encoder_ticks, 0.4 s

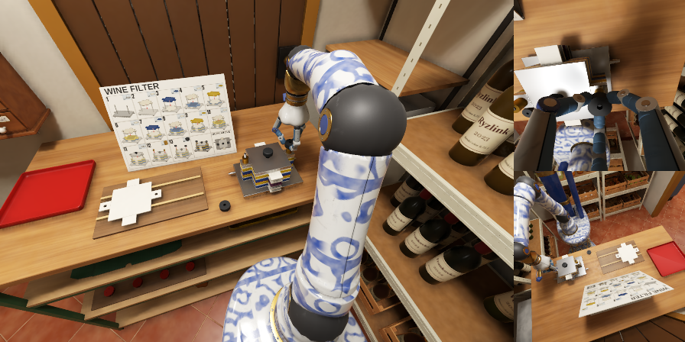R joints 25 18 13 87 -4 76 113, 502 -123 143, -1 0 -100, -58 -81 1, 27, tips 0 -21 144, 18 10 145, -20 12 145. Torso joints 420. Base. Camera 17 129 593, 65 -18 -74, -27 -96 0
2335,2255,2192,3033,2000,2915,3339,27,0,-21,144,18,10,145,-20,12,145,420,0,0,2048

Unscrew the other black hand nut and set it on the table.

2428,2261,2312,3033,1963,2920,2744,12,0,1,134,-13,-3,125,10,-8,124,421,0,0,2048
